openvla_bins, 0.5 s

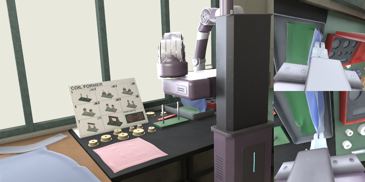R 408 29 1533, 12 97 21, 87 -20 45, 2. L 327 6 1687, 31 84 46, 79 -49 36, 2. Base. Camera 460, -7 -98 -18

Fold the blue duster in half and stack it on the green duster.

113 145 122 131 129 120 0 114 145 123 123 129 131 0 128 128 128
